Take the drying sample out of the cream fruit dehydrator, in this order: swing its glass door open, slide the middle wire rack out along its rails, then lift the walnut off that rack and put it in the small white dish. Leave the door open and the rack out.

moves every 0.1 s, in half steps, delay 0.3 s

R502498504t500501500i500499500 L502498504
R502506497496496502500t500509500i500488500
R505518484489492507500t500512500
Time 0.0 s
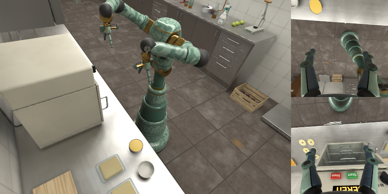C544 R454612474500600500555500416083t500451596i500549597e462579536 L508624414500600500445500583083t500550596i500451597e571593418

R506542464480484515500t500511500i500489500
R504566442470476522500t500508499i500490499
R503582428463470524500t500507500i500489500
R505588422461468528500t500506500e488542473
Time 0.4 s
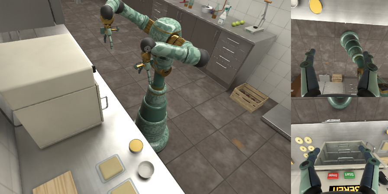C544 R455615471496600495558498419068t500460597i500538597e461580536 L508624414500600500445500583083t500550596i500451597e571593418

R509590418461468528500t500506500i500495500e493544467
R510588416461470528500t500506500i500497500e495552461
R512586413461470528500t500501500i500491499e500560452
R515584413461468528500t500513498i500474492e505566448
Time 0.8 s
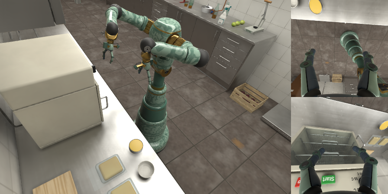C544 R455632454482593467576492435049t500468597i500528597e458587532 L508624414500600500445500583083t500550596i500451597e571593418

R518580412461468528500t500501500i500501500
R521574415461470528500
R520558429467474523500
R513538451478482516500t500498500
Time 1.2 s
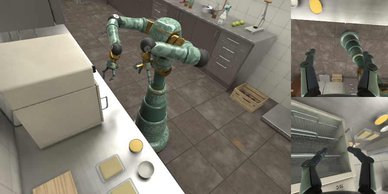C544 R457651434476575438590493456026t500477596i500514594e458599523 L508624414500600500445500583083t500550596i500451597e571593418

R504518475487490510500
R501506493
hold
hold
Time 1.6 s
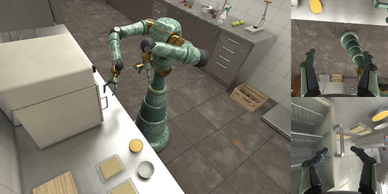C544 R461662420478557421596499473042t500473596i500526597e462615514 L508624414500600500445500583083t500550596i500451597e571593418

hold
hold
R501496506
R501494508
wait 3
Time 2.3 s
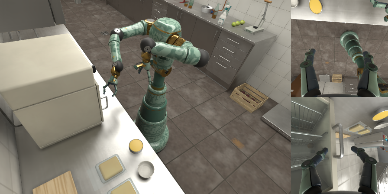C544 R460662419478556420596500474042t500473596i500526597e462617513 L508624414500600500445500583083t500550596i500451597e571593418

R500502497t500505500i500495500 Lt500491500i500512500
R500506490 Lt500488500
R503510477t500505500i500495500 Lt500489500i500511500
R503516467499498502500t500505500i500495500 Lt500491499i500510499
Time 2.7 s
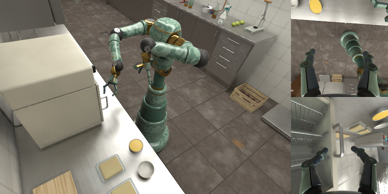C544 R460662420478556420596500473042t500473596i500526597e462617514 L508624414500600500445500583083t500550596i500451597e571593418

R501520463t500505500i500495500 Lt500493500i500511500
R497520465t500505500i500495500 Lt500494500i500511500
R497516475t500505500i500494500 Lt500495500i500505500
R497510488t500505500i500494500 Lt500494500i500505500
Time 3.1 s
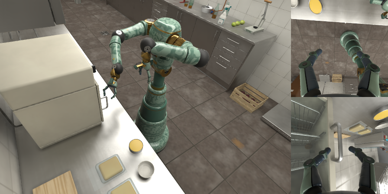C544 R460665414478556420597500474032t500479596i500521597e466619509 L508624414500600500445500583062t500537597i500464597e571593418

R500502497t500505500i500494500 Lt500493500i500504500
Rt500505500i500494500 Lt500501500i500506499
Rt500505500i500494500 Lt500490498i500523493
R504498508t500505500i500494500 Lt500495499i500507499
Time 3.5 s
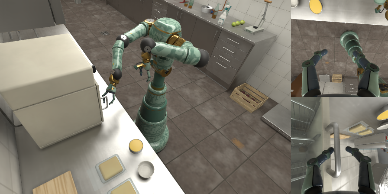C544 R459668408478555420597501474019t500485596i500515597e473622502 L509624414500600500445500583045t500530597i500473597e571593418

R515498517497494500500t500505500i500494500 Lt500482496i500518494
R528500529493484499500t500505500i500494500 Lt500502501i500489503
R549500551487472500500t500503499i500495499
R571498571483462502500t500515493i500488493
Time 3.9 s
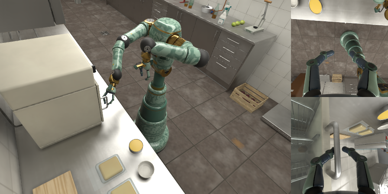C544 R459668407478555420597501474007t500491596i500509597e473622501 L508624414500600500445500583023t500522596i500488594e571593418

R576494585482458501500t500523486i500474480
R572496590480458500500t500528477i500467464 L500498503i500497500
R566498595481460498500t500522484i500472475
R561498601484464498500t500514491i500481486
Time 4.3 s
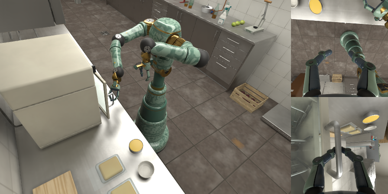C544 R469668416494549413600500493000t500494596i500502596e463626513 L508624414500600500445500583032t500523596i500480597e571593418

R555498604487466497500t500506497i500492496
R549498607487470497500t500501499i500498499
R540500608488474496500i500498499
R533500610489476494500t500501498
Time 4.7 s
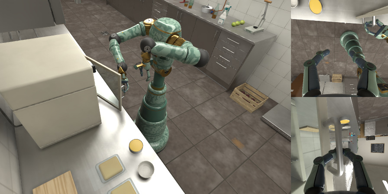C544 R483668436520537409598500521000t500496595i500501595e456634532 L508624414500600500445500583035t500524597i500477597e571593418

R525500614491480495500
R520498614492484497500 L499500504499498502500
R511498615494488498500t500503499 L490504513501492506500
R506500616495490496500 L477510523501482511500
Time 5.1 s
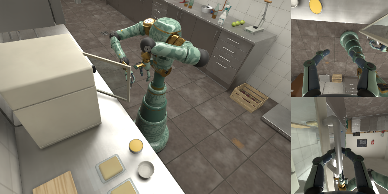C544 R493668458539528412591500540000t500494596i500503596e454637552 L508624414500600500445500583036t500524597i500477597e571593418

R496500616t500499501i500502502 L450522535501468521500
R490500614498498499500t500500501 L424534542501456531500
R481500612498502499500i500501501 L407540544503448535500
R474500611500504500500t500502500 L401542542503446538500
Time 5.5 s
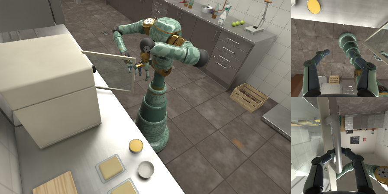C544 R496668482548523415587500549000t500494595i500502595e457635575 L506626416496600501440497580036t500524597i500477597e570593418

R466500611502508501500t500503500i500499500 L400546541503446538500e435494505
R460500609503512502500t500504498i500492496 L400548541503446535500e424496509
R454500604503516502500t500516490i500475482 L400550541503446535500e413504513
R448500599505520504500t500524479i500466464 L401554539503448535500e403514520
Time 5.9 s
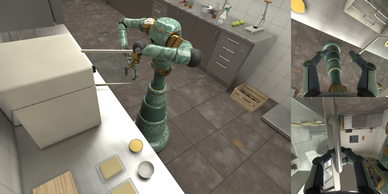C544 R492668506547522415588500548000t500494596i500504597e468626597 L487634425472596496418478554036t500524597i500477597e561593418

R443500592506522502500t500519485i500473475 L402556538504448537500
R441498586508522503500t500511493i500482487 L405558537504448537500
R450498567506520502500t500502498i500493496 L405560537503446535500
R461500550506518502500t500499500i500498499 L406560536502446537500
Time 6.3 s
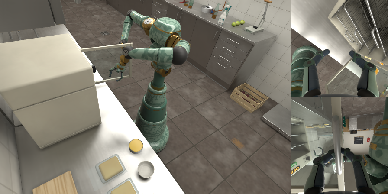C544 R482668529536525410593500538000t500496595i500501596e483615611 L464645433452586483413456520036t500524597i500477597e543594421

R466500540506516502500 L410562534503446538500
R470498532504516501500t500501499 L421558527503450535500
R476498524504512501500 L446542516502462527500
R485498516503508500500 L472524506501474518500
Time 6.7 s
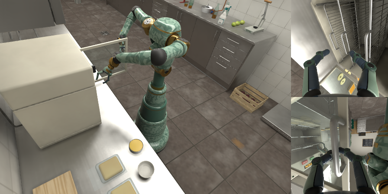C544 R470668544522530407597500524000t500494595i500501596e491609615 L443658441442573464426434487036t500524597i500477597e521604430

R494498508t500508497i500490494 L492510501
Rt500519488i500477479 L501502498500496503500
Rt500521485i500474474
Rt500514492i500483487
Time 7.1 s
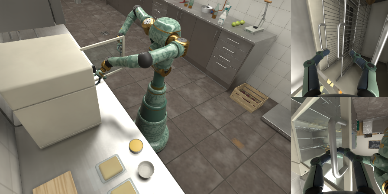C544 R464668550514533407599500515000t500492595i500501596e493608616 L430667445441562448447422467036t500524597i500477597e509617442

Rt500506497i500495497
Rt500500499i500502501
Ri500502501 L506496499
hold
Rt500505497i500494497 L506496499
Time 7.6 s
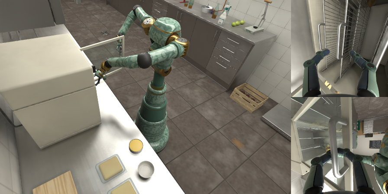C544 R463668550514533407599500515000t500493595i500500594e493608616 L429668445441561447448421466036t500524597i500477597e509618443

Rt500517489i500479483
Rt500525479i500471466
Rt500521484i500476474
Rt500514491i500485487
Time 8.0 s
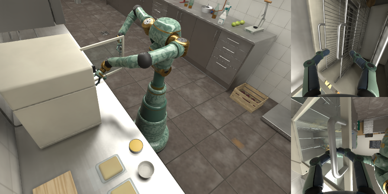C544 R464668550514533407599500515000t500493594i500500594e493608616 L430667445441561447448421466036t500524597i500477597e509617443

Rt500506497i500495498
Rt500499500i500505503
hold
Rt500499500
Rt500507497i500492495
Rt500519488i500476480
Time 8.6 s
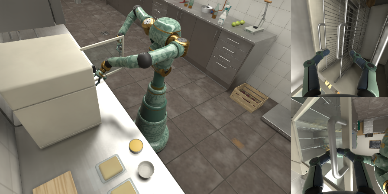C544 R464668550514533407599500515000t500492594i500501594e493608616 L430667445441561447448421466036t500524597i500477597e509617443

Rt500526478i500470464
Rt500521484i500476475
Rt500514491i500484487
Rt500507497i500494497
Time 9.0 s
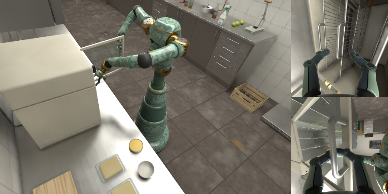C544 R463668550514533407599500515000t500493593i500499592e493608616 L430667445441561447448421466036t500524597i500477597e509617443

Rt500499501i500505504
Rt500498501
Rt500499500i500503502
Rt500504498i500497498
Rt500516491i500480484
Rt500525481i500470467
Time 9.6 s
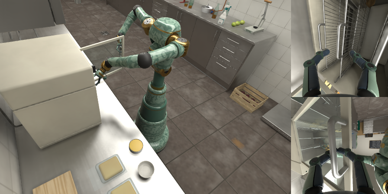C544 R464668550514533407599500515000t500491594i500502595e493608616 L430667445441561447448421466036t500524597i500477597e509617443

Rt500524480
Rt500518488i500480482
Rt500514491i500485488 Lt500495500i500505500
Rt500507495i500494495 L501502496
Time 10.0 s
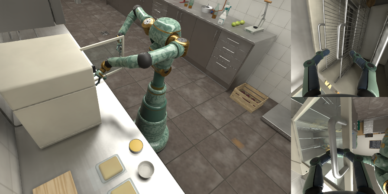C544 R463668550514533407599500515000t500493594i500498592e493608616 L430668445441561447448421466036t500524597i500477597e509617443

R505498504t500493501i500512503 L495508491t500495500i500505500
R503498512t500482502i500525505 L487518485502500501500t500494500i500505500
R501498528502502501500t500481502i500525505 L480524480t500494500i500505500
R498494552t500486502i500518503e522496507 L477526477t500494500i500505500
R494490572t500496501i500508501 L479524478t500494500i500505500e485522529
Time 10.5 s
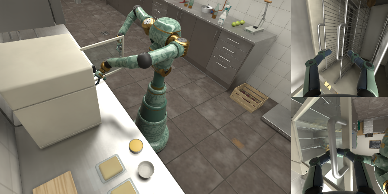C544 R464668550514533407599500515000t500492593i500500592e493608616 L429668444441561447448421466027t500519597i500481597e508618443

R493486583t500503500i500501500 L485518483t500494500i500505500
R493484581t500504500i500499500 L491510488t500494500i500505500
R494488559t500504500i500498500 L498506493t500494500i500505500
R497490536 Lt500494500i500505500
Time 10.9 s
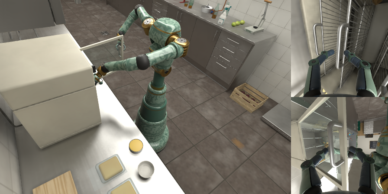C544 R462667560513534407599500514039t500474596i500523597e497607617 L424674440441561448449421466015t500512597i500486597e506623447

R502494517i500498500 Lt500495500i500505500
R503496505t500501500 Lt500499500i500506500
Rt500501500 Lt500492496i500510495
Lt500481486i500526481
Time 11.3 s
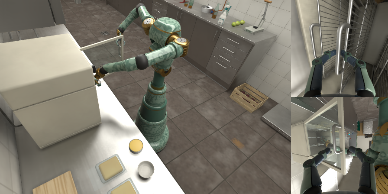C544 R461665574513534407599500514033t500478596i500522597e499605617 L422676438441561448449421466003t500506597i500491597e505625450

Ri500499500 L509496502t500472476i500534465
Rt500501500 L513496505t500476477i500534462
L521496512t500479480
L528496517
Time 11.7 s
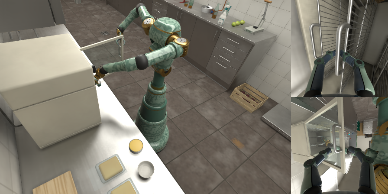C544 R461665574513534407599500514031t500479596i500521597e500605617 L422676438441561448449421466000t500500595i500495596e505625450

L537496521i500534463
L543496526
L549498531i500534462
L554498535
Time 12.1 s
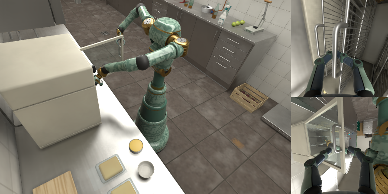C544 R461665574513534407599500514029t500480596i500520597e500605617 L425676440441561448449421466000t500497593i500495596e507624447

L559498538e511488483
L562498538
L562498538
L562498538
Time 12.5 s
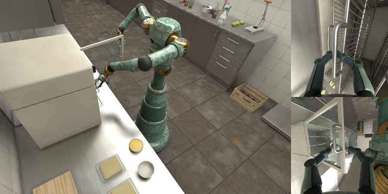C544 R461665574513534407599500514029t500480596i500520597e500605617 L435676447441561448449421466000t500497592i500495596e510621441

L560498537
L556498536
L551498532e500498500
L546498529
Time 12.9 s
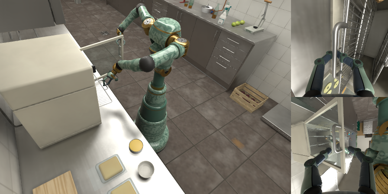C544 R461665574513534407599500514029t500480596i500520597e500605617 L447676455441561448449421466000t500497592i500495596e513620438

L537498524
L531498519
L523498513
L517498508
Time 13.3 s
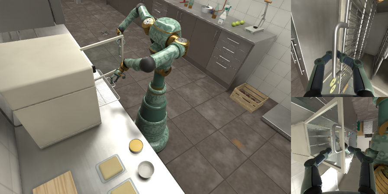C544 R461665574513534407599500514029t500480596i500520597e500605617 L458676462441561448449421466000t500497592i500495596e513620437

hold
hold
hold
hold
